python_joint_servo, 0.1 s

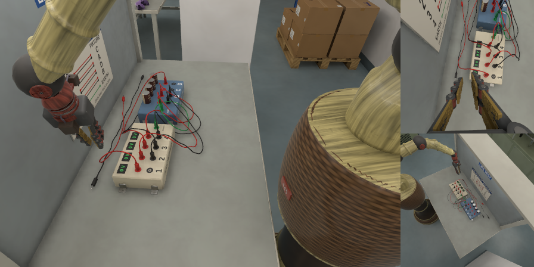R joints 6 39 34 63 -29 46 -77, 715 -174 234, -1 -35 -94, -100 -4 2, 22. Torso joints 414. Base. Camera 459 359 730, -7 -73 -68, -100 9 0
arm.servo_j([0.112, 0.680, 0.587, 1.107, -0.514, 0.796, -1.353])
arm.gripper.move(0.022)
torso.move(0.414)
base.move(0.000, 0.000, 0.000)

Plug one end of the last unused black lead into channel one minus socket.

arm.servo_j([0.171, 0.818, 0.503, 0.998, -0.274, 0.822, -1.532])
